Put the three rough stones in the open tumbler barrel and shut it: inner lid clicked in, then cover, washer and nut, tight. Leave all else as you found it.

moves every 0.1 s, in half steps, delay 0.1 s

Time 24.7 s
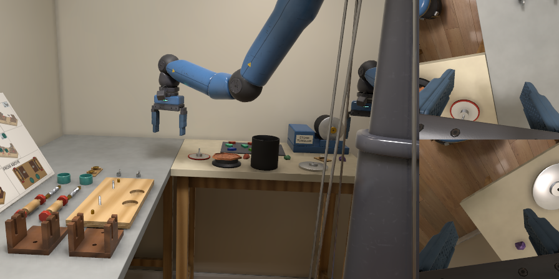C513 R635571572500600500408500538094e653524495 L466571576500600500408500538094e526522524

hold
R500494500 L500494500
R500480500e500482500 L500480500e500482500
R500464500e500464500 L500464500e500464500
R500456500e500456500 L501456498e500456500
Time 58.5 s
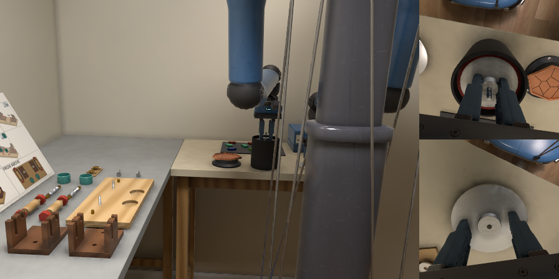C513 R599599588500600500415500448054e626526514 L553577586500600500400500505023e525526512

R501500498
R500500500500500500460
R500500500500500500464
hold
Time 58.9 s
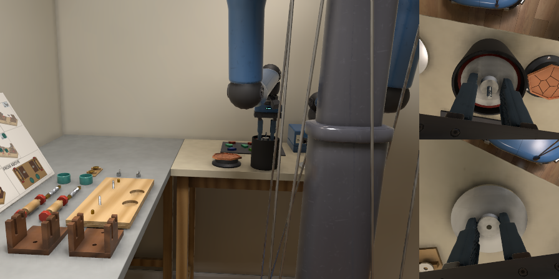C513 R599599588500600500415500448031e626526514 L553576586500600500400500505034e525526512

hold
hold
hold
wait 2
R496476500 L500474500500496500500
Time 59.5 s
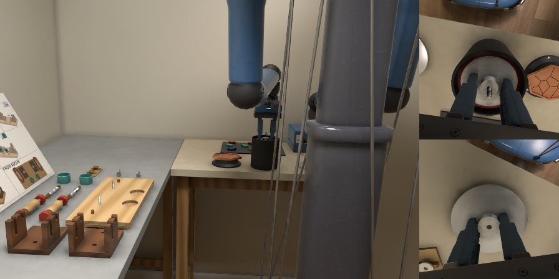C513 R599599588500600500415500448031e626526514 L553577586500600500400500505034e525526512

R488452501 L494448499500490500514
R477432503 L471436502500482500500
R465418504 L445440506500476500500
R457414507 L422466509500474500500
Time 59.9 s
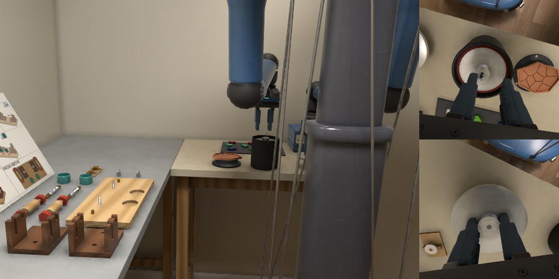C513 R596588588500600500415500448031e626526514 L549566587500600500400500495034e525526512

R451418507 L406498511500474500500
R443424510 L401518511500474500500
R436432511 L408524510499476502500
R427450511 L429522508499480502500
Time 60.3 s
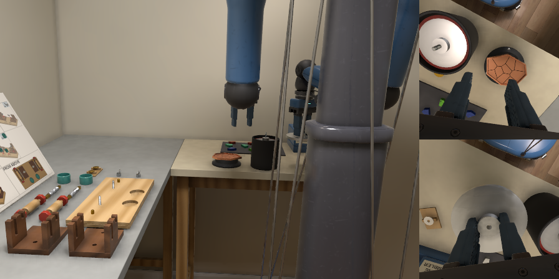C513 R584570590501600500415501448031e622525520 L528565589501600500403501475048e523526512

R423470512 L452516505500486500500
R437486509 L477508503
R456494506
R479498504
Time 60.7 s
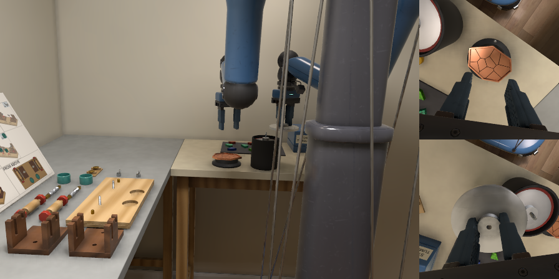C513 R569564592501600500415501448031e614522528 L519568590501600500406501467048e521526512

R496500500
L501500498
hold
R496498498
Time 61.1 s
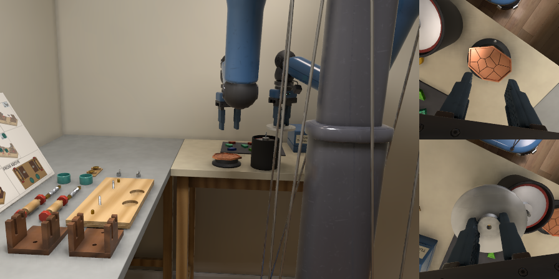C513 R567564593500600500415500448031e613521529 L519568590500600500406500467048e521526512

R478500490
R458500481
R445502476
R442504472
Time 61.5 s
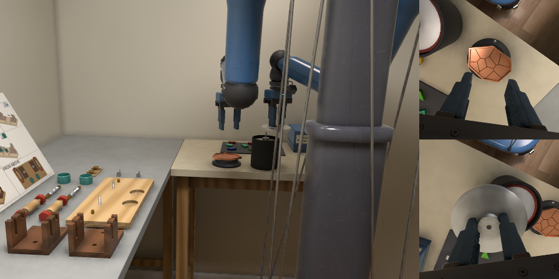C513 R561564590501600500415500448031e611521529 L519568590500600500406500467048e521526512

R459514479
R478526490
R493528497
R500524500
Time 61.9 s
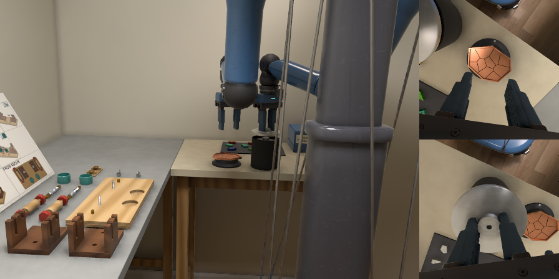C513 R553568586501600500415500448031e607520529 L519568590500600500406500467048e521526512

R502524501
R500522500
R501512498
hold
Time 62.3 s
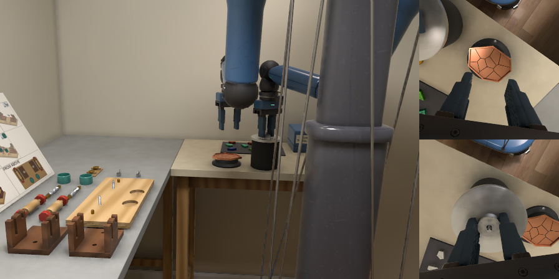C513 R553573587500600500415500448031e608520529 L519568590500600500406500467048e521526512

hold
R500500500500500500511
hold
hold
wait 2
